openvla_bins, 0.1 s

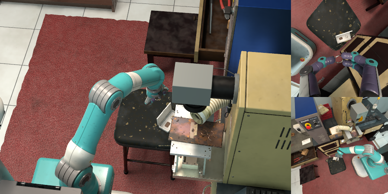R 45 5 1951, 9 36 93, 75 -64 17, 13, tips 0 -16 108, 10 10 109, -10 12 109. Camera 2319, -5 -55 -84

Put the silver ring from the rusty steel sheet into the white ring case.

136 129 144 124 120 124 0 128 128 128 128 128 128 128 128 128
